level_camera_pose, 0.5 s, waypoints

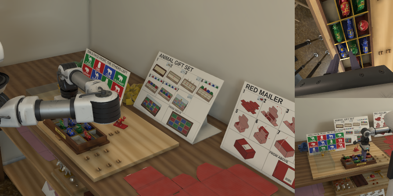R -270 814 1389, 0 100 0, 81 0 59, 31. Base. Camera 913, 2 44 90, 100 -5 0
R433703597500600500581500559031 B500500500

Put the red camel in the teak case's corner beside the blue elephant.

R444701605500600501600500497031
